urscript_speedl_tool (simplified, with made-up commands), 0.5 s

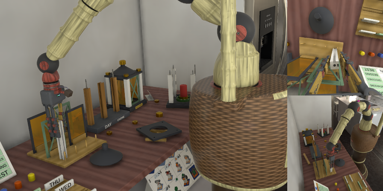R -381 557 1323, 0 100 0, -43 0 -90, 35. Base. Camera 697, -2 31 95, 100 7 0

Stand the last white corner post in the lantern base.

speedl(in_tool([0.001, -0.001, 0.028, 0.00, 0.00, 0.00]), a=5)
rq_move(236)
set_base([0.000, 0.000, 0.000])
